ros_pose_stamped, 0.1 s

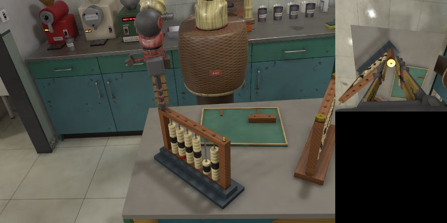R 674 -216 253, -1 1 -100, -100 -10 1, 24. Base. Camera 1549 -79 781, -83 -12 -54, -6 99 -12
pose: {position: {x: 0.6736, y: -0.2157, z: 0.2527}, orientation: {x: -0.741, y: 0.672, z: 0.005, w: 0.001}}
gripper: {position: 0.0239}
base: {forward: 0.0000, left: 0.0000, turn_left: 0.000}

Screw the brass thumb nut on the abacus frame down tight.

pose: {position: {x: 0.6732, y: -0.2161, z: 0.2529}, orientation: {x: -0.557, y: 0.831, z: 0.008, w: -0.002}}
gripper: {position: 0.0139}
base: {forward: 0.0002, left: -0.0001, turn_left: 0.000}
